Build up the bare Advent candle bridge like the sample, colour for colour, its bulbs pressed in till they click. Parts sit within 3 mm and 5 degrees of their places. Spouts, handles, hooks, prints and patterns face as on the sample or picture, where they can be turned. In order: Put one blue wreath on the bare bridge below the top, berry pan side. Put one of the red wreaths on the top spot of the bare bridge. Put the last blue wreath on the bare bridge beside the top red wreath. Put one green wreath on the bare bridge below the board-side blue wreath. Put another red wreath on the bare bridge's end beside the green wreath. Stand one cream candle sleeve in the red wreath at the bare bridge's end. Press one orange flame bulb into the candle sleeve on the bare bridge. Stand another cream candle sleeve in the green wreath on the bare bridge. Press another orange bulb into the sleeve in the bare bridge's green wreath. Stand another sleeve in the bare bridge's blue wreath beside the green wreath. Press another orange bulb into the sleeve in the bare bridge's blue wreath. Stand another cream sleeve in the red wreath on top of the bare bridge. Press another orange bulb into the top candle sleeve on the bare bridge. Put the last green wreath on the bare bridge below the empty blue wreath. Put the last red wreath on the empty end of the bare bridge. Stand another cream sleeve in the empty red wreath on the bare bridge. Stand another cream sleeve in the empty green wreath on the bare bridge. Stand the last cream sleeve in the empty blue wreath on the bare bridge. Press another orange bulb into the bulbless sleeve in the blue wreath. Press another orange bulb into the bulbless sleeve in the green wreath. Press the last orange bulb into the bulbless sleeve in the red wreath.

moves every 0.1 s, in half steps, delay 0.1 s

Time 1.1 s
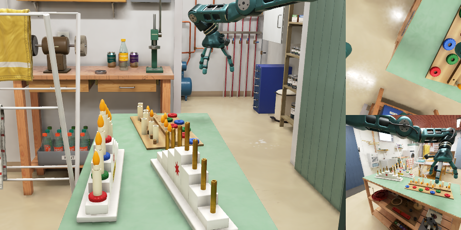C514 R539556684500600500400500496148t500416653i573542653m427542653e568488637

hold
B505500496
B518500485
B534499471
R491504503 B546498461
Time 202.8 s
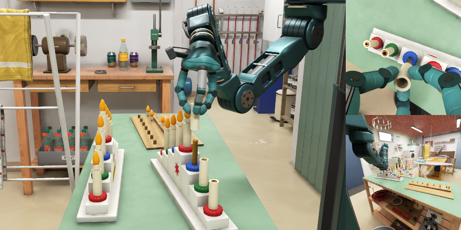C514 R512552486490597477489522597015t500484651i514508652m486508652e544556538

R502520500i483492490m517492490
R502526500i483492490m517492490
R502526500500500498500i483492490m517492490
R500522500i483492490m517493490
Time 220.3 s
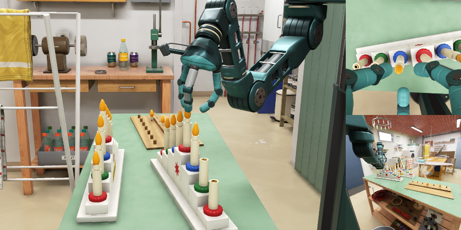C514 R508548489481598498544510589037t500473652i523513653m476514652e549551529

R443474559494536510500
R432486570494534510500
R428498578494530510500
R428504582494528510500
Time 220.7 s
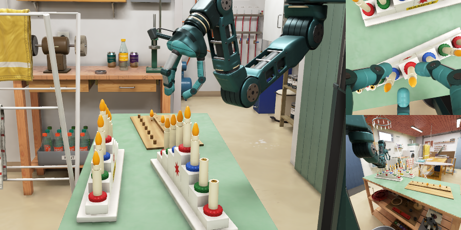C514 R498544500475597499562517577038t500473652i523514652m476514652e545550532

R430508586494524510500
R432512588494522508500
R434518588494520506500
R438520591494518506500
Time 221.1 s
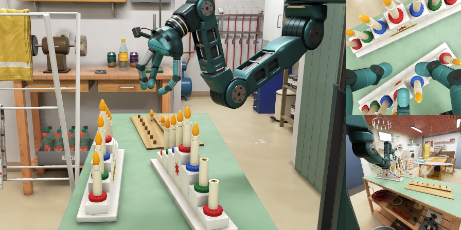C514 R481545520468595500575525561038t500473652i523514652m476514652e537555547

R442522593496516506500
R446522595496516504500
R450526595494516504500
R452528597494514504500
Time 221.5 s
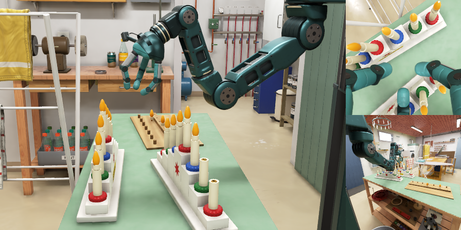C514 R470549537466594500580529552038t500473652i523514652m476514652e534558558

R456528599496514502500
R460528601496514502500
R466530601496512502500
R469532603496510500500
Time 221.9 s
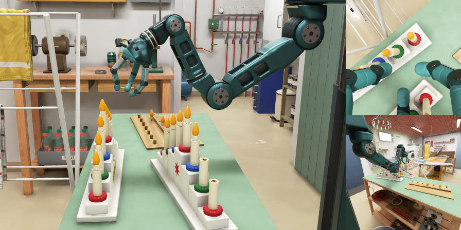C514 R460555558464593500585532542038t500473652i523514652m476514652e533561572

R475532605496510500500
R479530606496512500500
R485532606498512500500
R489534606498510498500
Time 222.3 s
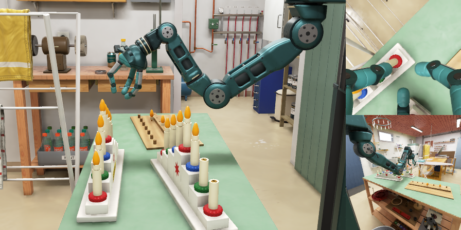C514 R454562581464593500588533534038t500473652i523514652m476514652e534564585

R493534606498508498500
R497532606498508498500
R505534606498508498500
R509534606498508496500
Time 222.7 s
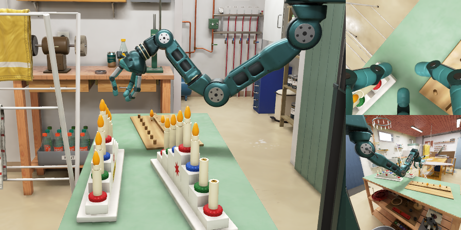C514 R453570606466594501591532527038t500473652i523514652m476514652e537565600

R513534604498508494500
R515532604498508494500
R521532605498508494500
R525532603500508494500
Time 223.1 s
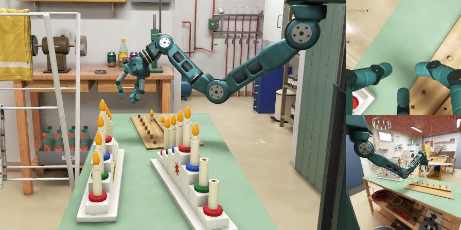C514 R455577626470595501593529522038t500473652i524514652m476514652e540564609

R530534601500506492500
R534534601500506490500
R536534599500506490500
R538534597500506488500
